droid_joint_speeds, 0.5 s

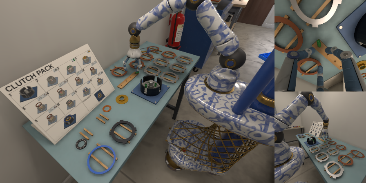R joints -1 41 18 87 -10 54 -87, 563 140 53, -2 6 -100, -31 95 7, 54, tips 0 -24 147, 21 12 146, -48 28 147. Torso joints 521. Base. Camera 82 781 604, 42 -59 -69, -81 -58 0

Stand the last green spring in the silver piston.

[0.06, -0.11, -0.09, 0.15, 0.23, -0.15, 0.47, 0.62, 0.000, 0.000, 0.000, 0.000, 0.000, 0.000, 0.000, 0.000, 0.000, 0.000, 0.000, 0.000, 0.000]
